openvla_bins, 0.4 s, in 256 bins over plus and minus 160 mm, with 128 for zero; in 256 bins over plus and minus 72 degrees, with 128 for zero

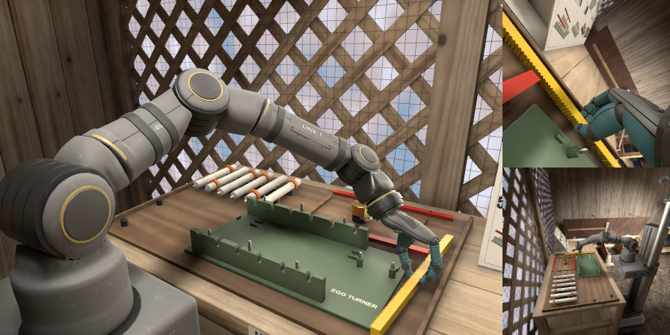R 287 186 656, 3 100 8, 74 4 -67, 10, tips 12 27 104, 17 50 105, 3 50 105. Base. Camera 1300, -4 -94 -34

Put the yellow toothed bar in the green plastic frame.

91 89 129 127 95 116 0 128 128 128 128 128 128 128 128 128 128 128 128
